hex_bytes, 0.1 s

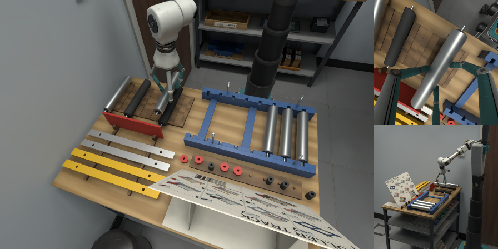R -113 567 553, -11 99 4, 94 11 -33, 57, tips 0 -23 202, 36 21 200, -35 21 200. Base. Camera 683, -6 82 57, 100 7 0

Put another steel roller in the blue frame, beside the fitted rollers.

7FB9287B07F37F8802C1F800800800800800800800800800800800800
